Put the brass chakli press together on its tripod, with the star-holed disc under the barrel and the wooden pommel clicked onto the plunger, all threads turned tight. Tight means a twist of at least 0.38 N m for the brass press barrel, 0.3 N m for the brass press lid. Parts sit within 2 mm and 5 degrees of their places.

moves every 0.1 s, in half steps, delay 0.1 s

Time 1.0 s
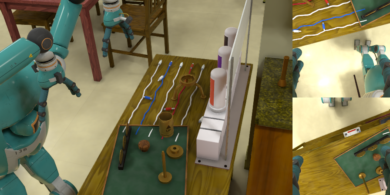C538 R417683481499600500559501580126t500425646i512574647m488574647e363640432 L459678563500600500440500420126t500575645i512426647m488426647e417647619

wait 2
B500503501
B501506502
B501509503
B502512503
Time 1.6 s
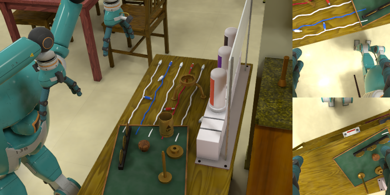C538 R419683483499600500559500581126t500425646i512574647m488574647e365640434 L460678565500600500441500420126t500575645i512426647m488426647e418647621

B502515504
B502517505
B502519506
B503522507
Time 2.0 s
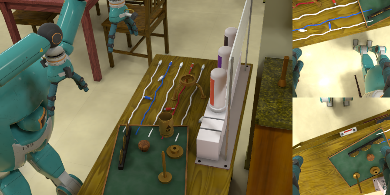C538 R425683489499600500558501582126t500425646i512574647m488574647e372640439 L465678573500600500442500419126t500575645i512426647m488426647e422647627

B503525508
B504527509
B504529509
B504531509
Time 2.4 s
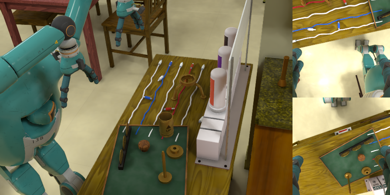C538 R434683500499600500556501583126t500425646i512574647m488574647e382640449 L472678584500600500444500417126t500575645i512426647m488426647e428647638

B504532510
B504534511
B504536511
B504537511
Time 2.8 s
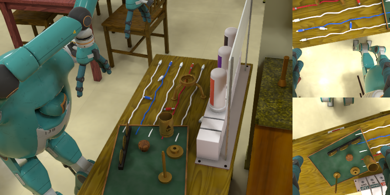C538 R445683514500600500553500585126t500425646i512574647m488574647e395640461 L480678599500600500447500415126t500575645i512426647m488426647e434647651

B505537511
B505539512
B505539512
B505539512
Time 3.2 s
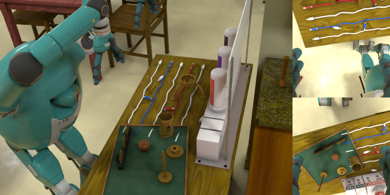C538 R457683530499600500550501587126t500425646i512574647m488574647e409640475 L489678617500600500450500414126t500575645i512426647m488426647e441647667

B505540512
B505540513
B505540513
B505539512
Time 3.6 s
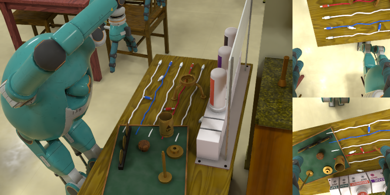C538 R469683548499600500547501588126t500425646i512574647m488574647e423640491 L498678635500600500453500412126t500575645i512426647m488426647e448647684

B504538511
B504537511
B504537511
B505536511
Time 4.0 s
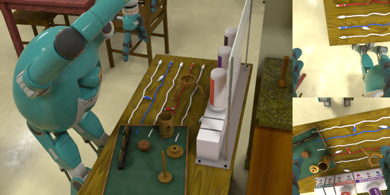C538 R479683564500600500544501590126t500425646i512574647m488574647e435640506 L505678653500600500456500410126t500575645i512426647m488426647e454647700

B505533511
B504532510
B503530509
B503528509
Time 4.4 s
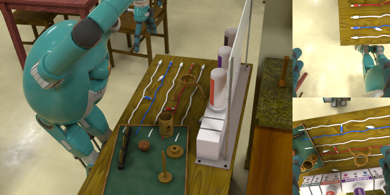C538 R488683579499600500541501591126t500425646i512574647m488574647e445640519 L511678668500600500459500409126t500575645i512426647m488426647e458647713

B504527509
B503524507
B503522506
B503519506
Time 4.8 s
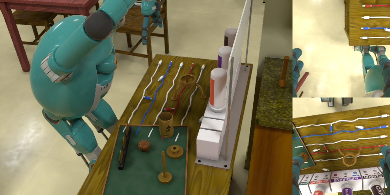C538 R494683590499600499539501592126t500425646i512574647m488574647e453640530 L515678680500600500461500408126t500575645i512426647m488426647e461647724

B502516505
B501513504
B501511503
B501508503
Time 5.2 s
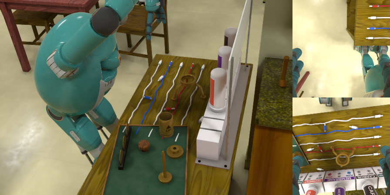C538 R497683597499600500538501593126t500425646i512574647m488574647e457640536 L517678687500600500462500407126t500575645i512426647m488426647e463647730

B501505502
hold
hold
hold
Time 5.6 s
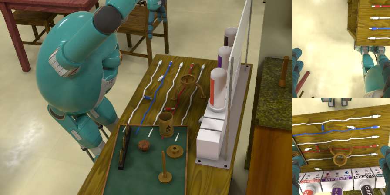C538 R498683598499600500537501593126t500425646i512574647m488574647e458640537 L518678688500600500462500407126t500575645i512426647m488426647e463647731

hold
hold
R494508483500506500500t500502500i500498500m500498500 L504508481503488505500t500497500i500503500m500503500
R485518463500514500500t500511500i500489500m500489500 L507520459505474513500t500489500i500511500m500511500e526474463
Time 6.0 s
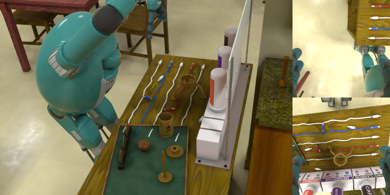C538 R497684597500600499539501592126t500426646i512573647m488573647e458640535 L518679687498600501466500406126t500574646i512427647m488427647e464645730

R476532436502524500500t500512500i500488500m500488500 L511536436507460521500t500488500i500512500m500512500e550476453
R472540416502532500500t500510499i500489499m500489499 L514548422509450527500t500490500i500511500m500511500e567482445
R467544407502536500500t500507499i500490499m500490499 L515556418505446530500t500497501i500501500m500501500e572490441
R463546406502536500500t500506500i500489500m500489500 L516558420503444530500t500489503i500509502m500509502e572502448
